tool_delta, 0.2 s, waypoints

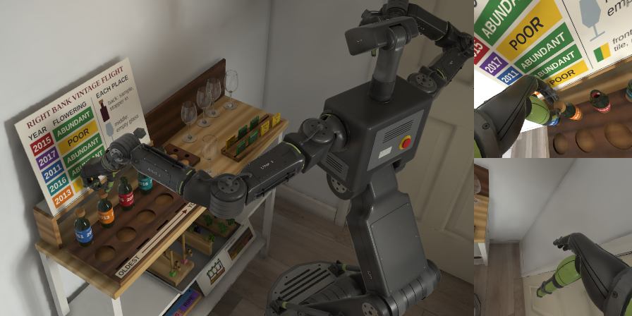R 499 924 1742, 0 100 0, -35 0 94, 96, tips 15 -12 123, 21 106 124, 4 106 125, -13 107 122, -28 104 102. L -346 1077 1125, -2 100 1, 92 3 -38, 14, tips 15 -32 124, 24 -61 125, 6 -61 125, -10 -40 66, -22 -39 60. Base. Camera 1256, 3 65 76, 100 -4 0

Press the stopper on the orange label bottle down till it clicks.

R500500500 L500500501500500500495t500496499i500502500m500502499r500500499l500500500 B500500500
